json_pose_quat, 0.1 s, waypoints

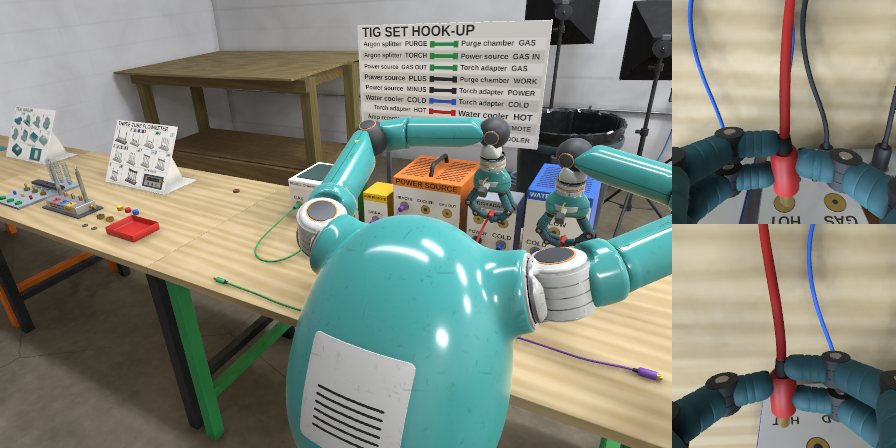R 457 -192 172, 12 1 -99, 0 100 1, 8, tips 0 -15 130, 12 8 130, -12 12 131. L 466 -19 201, 10 0 -99, 7 100 0, 8, tips 0 15 129, 12 -10 130, -12 -12 131. Base. Camera -658 -302 762, 74 50 -44, 53 -85 -7
{"right": {"position": [0.457, -0.192, 0.172], "rotation": [0.058, -0.002, 0.998, 0.003], "gripper": 0.008, "thumb": [0.000, -0.015, 0.130], "index": [0.012, 0.008, 0.130], "middle": [-0.012, 0.012, 0.131]}, "left": {"position": [0.466, -0.019, 0.201], "rotation": [0.050, 0.034, 0.998, 0.000], "gripper": 0.008, "thumb": [0.000, 0.015, 0.129], "index": [0.012, -0.010, 0.130], "middle": [-0.012, -0.012, 0.131]}, "base": [0.000, 0.000, 0.000]}

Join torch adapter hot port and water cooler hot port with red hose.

{"right": {"position": [0.464, -0.192, 0.141], "rotation": [0.064, 0.006, 0.998, 0.003], "gripper": 0.000, "thumb": [0.000, 0.003, 0.118], "index": [0.012, -0.004, 0.123], "middle": [-0.012, -0.004, 0.122]}, "left": {"position": [0.483, -0.022, 0.181], "rotation": [0.064, 0.000, 0.998, 0.003], "gripper": 0.000, "thumb": [0.000, -0.002, 0.118], "index": [0.012, 0.004, 0.122], "middle": [-0.012, 0.004, 0.122]}, "base": [0.000, 0.000, 0.001]}
